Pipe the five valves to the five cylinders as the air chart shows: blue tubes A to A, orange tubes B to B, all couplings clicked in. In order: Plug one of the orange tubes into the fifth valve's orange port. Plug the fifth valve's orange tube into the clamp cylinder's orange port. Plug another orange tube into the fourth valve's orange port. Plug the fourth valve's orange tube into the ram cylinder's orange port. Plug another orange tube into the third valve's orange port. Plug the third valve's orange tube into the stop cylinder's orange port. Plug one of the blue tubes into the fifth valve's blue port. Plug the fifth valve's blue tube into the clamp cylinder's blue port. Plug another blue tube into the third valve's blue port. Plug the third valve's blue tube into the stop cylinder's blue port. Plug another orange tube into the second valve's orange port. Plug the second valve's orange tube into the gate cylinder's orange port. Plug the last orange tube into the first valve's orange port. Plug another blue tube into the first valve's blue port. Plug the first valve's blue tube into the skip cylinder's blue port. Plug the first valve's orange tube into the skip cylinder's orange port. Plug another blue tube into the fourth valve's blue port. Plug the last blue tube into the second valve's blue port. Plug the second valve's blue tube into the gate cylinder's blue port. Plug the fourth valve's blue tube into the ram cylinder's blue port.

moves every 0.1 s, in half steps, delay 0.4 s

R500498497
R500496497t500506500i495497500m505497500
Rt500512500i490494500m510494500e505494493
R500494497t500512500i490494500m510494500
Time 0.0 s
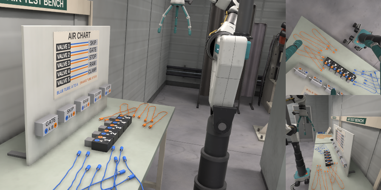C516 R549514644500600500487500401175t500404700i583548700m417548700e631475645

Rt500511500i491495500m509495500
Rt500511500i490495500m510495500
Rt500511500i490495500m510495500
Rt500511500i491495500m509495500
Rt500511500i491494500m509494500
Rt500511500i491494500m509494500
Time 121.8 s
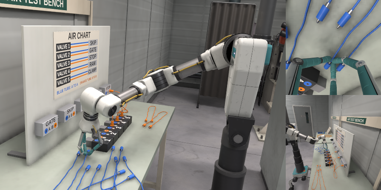C516 R451647523487595528401487500001t500488698i501501699m493504698e527569566

hold
hold
hold
hold
hold
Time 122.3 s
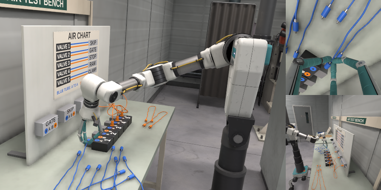C516 R451634524487595528401486500002t500489699i501502700m493505699e525564569

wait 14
R505472509494506505500
R510448521489514512500
R518426543482522518500
R528424560478530524500
R532428575475534526500
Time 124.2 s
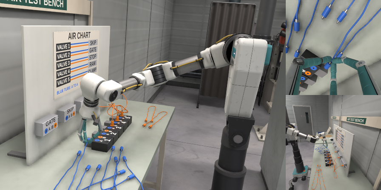C516 R451633523487595528401487501002t500489699i501502700m493505699e524563569

R534432584474536528500
R536438588474536528500e582508612
R537446589474536528500e589506608
R538452591475536529500
R538456594475536529500
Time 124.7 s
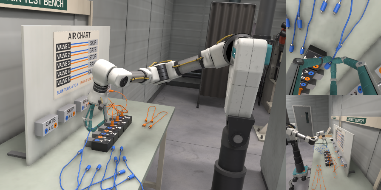C516 R455621533478596519405475519002t500489699i501502700m493505698e531564583

R539460595475536529500
R539464598475536529500
R539468598475536529500
R539472598474536528500
R537476599472536529500e633484573
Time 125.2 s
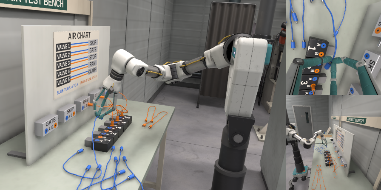C516 R460611550463592509420463547002t500489699i501502700m493505698e548566604

R536482598473534531500e636476568
R536486601473534531500
R536492601475536529500
R534496602475536529500
R533500601475536529500
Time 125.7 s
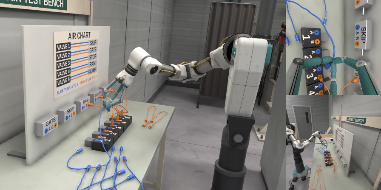C516 R466605570447585503442461571002t500489699i501502700m493505698e572566620

R530504600473536531500
R530508600473536531500
R529514599473534531500
R529520596475534529500e591444514
R528526594475534529500
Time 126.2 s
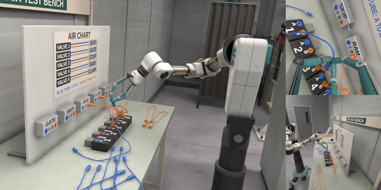C516 R472604590432573504469466589002t500489699i501502700m493505698e598561630

R527532593475534529500
R524542587473534531500e567530480
R523550583473534531500e572588455
R521562574475532526500e571636429
R522568568481528521500e563654410
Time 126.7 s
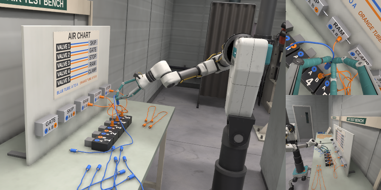C516 R476606611420560510497480598002t500489699i501502700m493505698e617551634

R517566551489520515500e545638411
R513558531e529606426
R506538513e514566451
R503520503e506534474
Re501512489
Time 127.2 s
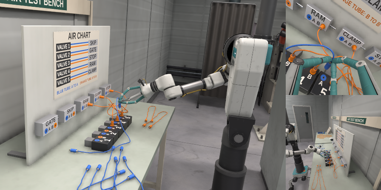C516 R479617627414548518519498598002t500489699i501502700m493505698e630566626

hold
hold
hold
R502508499
R500520500500500503500
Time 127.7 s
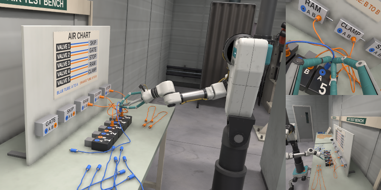C516 R480623630413546520523500597002t500489699i501502700m493505698e633580616

R500530500500500506500
R500532500
R500526497500500506500
R502520496
R502516496
R502514496
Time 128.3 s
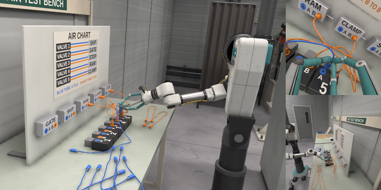C516 R480626631413545520523500597002t500489699i501502700m493505698e633582614

hold
hold
R502502499
R502502499
hold
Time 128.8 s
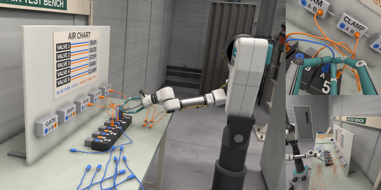C516 R480630630412543520523501597002t500489699i501502700m493505698e634587609

hold
R502500499498500494500
R502502499498500488500
R503508500
R504516499
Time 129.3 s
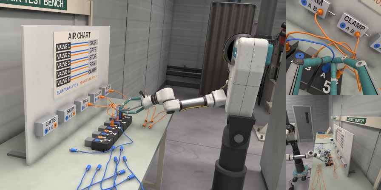C516 R480631630412543520523501597002t500489699i501502700m493505698e633588608

R506522498
R507524496
hold
hold
hold
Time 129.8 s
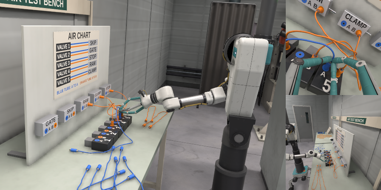C516 R480632631414546520523501597002t500489699i501502700m493505698e632585612

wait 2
R503504497
R502496496
R502492496
R503488495
hold
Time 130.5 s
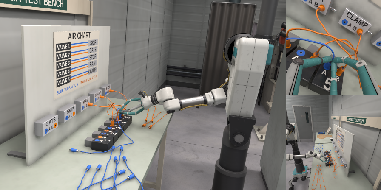C516 R481633630413546520523501597001t500489699i502502700m495504698e633586611

hold
R502490496500500500500
Rt500507498i489493495m505496498
Rt500498501i500499500m500499502
hold
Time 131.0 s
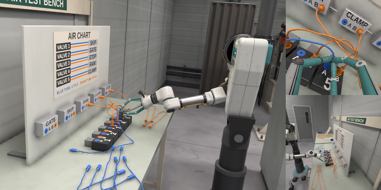C516 R481632630414547520523501597001t500489699i501501700m495504698e633585612

hold
R503496497i499499499m505497500
Rm506497499
Rt500503499i508505499m497502499
Rt500497500i514509499m492505499
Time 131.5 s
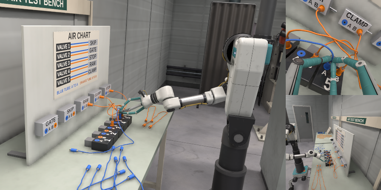C516 R481632630414547520523501597004t500487700i502502700m492504700e633584612

Rt500493499i516510498m490506499
Ri509505500
Rt500497500i502501500m496502500
hold
hold
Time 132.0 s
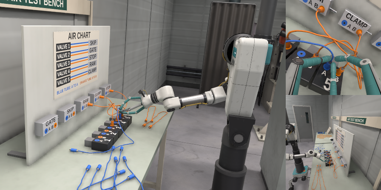C516 R481632630414547520523501597015t500486700i512507699m489506700e633584612

hold
R503494497
R512484492
R524470488e527488501
R533452480e537480503
R539440472502498499500
R533432461506492495500
R525430452513486491500
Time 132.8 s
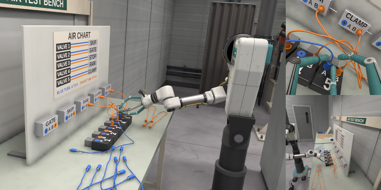C516 R481631630414547520523501597026t500481700i517510699m483509699e633584612

R513430444520478486500
R502434438525470484500
R491440431527466479500e457374582
R482446426530464480500e440376577
R475452427530464477500e427392565
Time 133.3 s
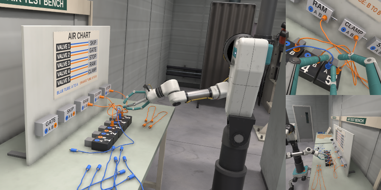C516 R488621625415549518520498598026t500481700i517510699m483509699e639577615

R472458427532464478500e427422547
R469462427530464477500
R466466426530464477500
R464470423530464477500
R462474422530464477500
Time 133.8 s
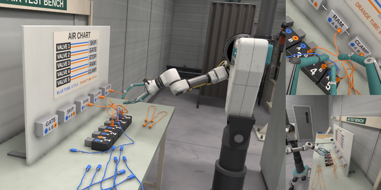C516 R486610611418556510498479598026t500481700i517510699m483509699e631556629

R460478419530464477500
R458480417532464478500
R456482417532462478500
R456486417532462478500
R454490418530462477500
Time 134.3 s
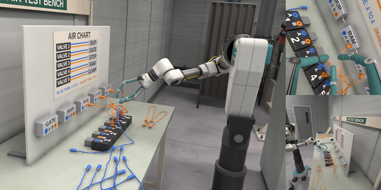C516 R480605597426567504471462588026t500481700i517510699m483509699e616556632

R454494418530464477500
R452498420532464476500
R452500420532464478500
R451504421532464478500
R452508422532464478500e386494450
